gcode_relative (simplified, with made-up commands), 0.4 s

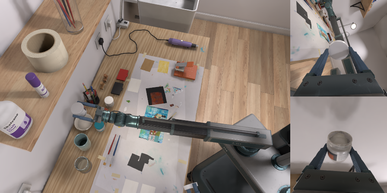R 802 -760 211, 76 -59 27, 63 77 -7, 66. L 487 -140 148, -26 -97 0, -25 7 97, 66. Camera 741 -158 1252, -25 -41 -88, -87 50 1

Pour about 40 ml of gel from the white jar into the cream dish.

T1 G91 G1 X0.7 Y-0.2 Z0.0 A6.0 B-4.5 C1.8 S56.2
T2 G91 G1 X0.0 Y0.0 Z0.0 A0.0 B0.0 C0.0 S55.6
